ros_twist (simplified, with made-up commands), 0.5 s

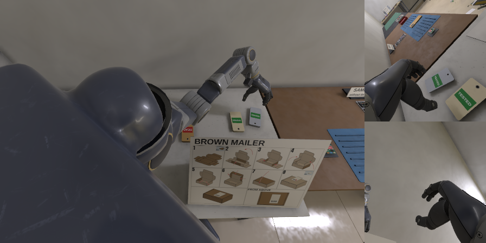R 500 -62 390, 67 66 -34, 25 24 94, 47, tips 15 16 125, 24 77 125, 6 77 125, -10 40 66, -22 39 60. L 652 288 118, -1 0 -100, -66 75 0, 78, tips 15 0 124, 21 -93 125, 4 -93 125, -13 -94 122, -27 -92 108. Base. Head 56 55. Camera 79 60 688, 32 47 -82, 82 -57 0

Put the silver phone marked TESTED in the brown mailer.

right_twist: {linear: {x: -0.005, y: -0.001, z: 0.002}, angular: {x: 0.00, y: 0.00, z: 0.00}}
right_gripper: {position: 0.047}
right_thumb: {thumb_x: 0.000, thumb_y: 0.000, thumb_z: 0.000}
right_index: {index_x: 0.000, index_y: 0.000, index_z: 0.000}
right_middle: {middle_x: 0.000, middle_y: 0.000, middle_z: 0.000}
right_ring: {ring_x: 0.000, ring_y: 0.000, ring_z: 0.000}
right_little: {little_x: 0.000, little_y: 0.000, little_z: 0.000}
left_twist: {linear: {x: -0.004, y: -0.001, z: 0.003}, angular: {x: 0.00, y: 0.00, z: 0.00}}
left_gripper: {position: 0.078}
left_thumb: {thumb_x: 0.000, thumb_y: 0.000, thumb_z: 0.000}
left_index: {index_x: 0.000, index_y: 0.000, index_z: 0.000}
left_middle: {middle_x: 0.000, middle_y: 0.000, middle_z: 0.000}
left_ring: {ring_x: 0.000, ring_y: 0.000, ring_z: 0.000}
left_little: {little_x: 0.000, little_y: 0.000, little_z: 0.000}
cmd_vel: {linear: {x: 0.032, y: 0.003}, angular: {z: -0.084}}
head: {pan: 0.00, tilt: 0.00}
